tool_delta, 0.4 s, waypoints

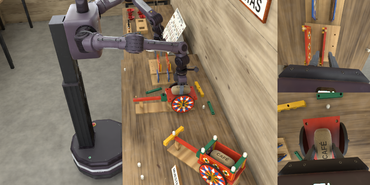R 203 1014 1298, 0 100 0, 7 0 -100, 53. L 93 1027 1754, 0 100 1, -100 0 -6, 30. Base. Camera 1153, -3 62 78, 100 5 0

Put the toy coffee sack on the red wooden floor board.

R501500501500500500490 L502498544500500500500 B500500500
